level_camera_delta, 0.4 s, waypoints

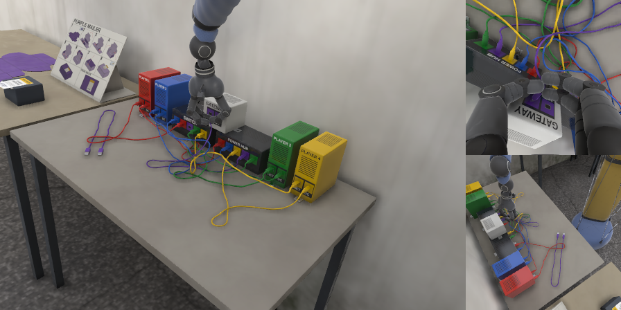R -19 538 1148, 15 98 16, -97 11 22, 0, tips 0 -10 158, 15 6 159, -15 8 160. Base. Camera 673, 5 50 87, 99 -11 0

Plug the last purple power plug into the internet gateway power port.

R509499510505500497500t500502499i500499499m500496498 B500500500
